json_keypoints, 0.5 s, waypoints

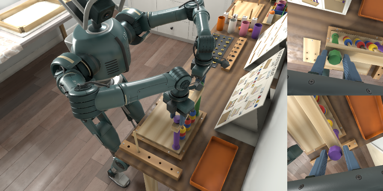R 475 -118 235, 0 0 -100, 96 -28 0, 38. L 475 100 235, -1 1 -100, -3 -100 -1, 38. Base. Camera 707 -630 943, -42 56 -72, 84 54 -7
{"right": {"points": [475.3, -118.8, 355.4, 447.2, -110.3, 235.6, 502.6, -126.4, 235.3]}, "left": {"points": [475.5, 99.4, 355.4, 474.1, 71.4, 235.2, 475.6, 129.2, 235.6]}, "base": [0.0, 0.0, 0.000]}

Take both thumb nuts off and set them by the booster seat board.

{"right": {"points": [475.5, -118.8, 354.6, 458.5, -125.8, 234.7, 491.4, -110.5, 234.6]}, "left": {"points": [476.0, 100.0, 355.5, 486.5, 86.3, 235.3, 463.4, 114.3, 235.6]}, "base": [-0.1, 0.0, 0.000]}
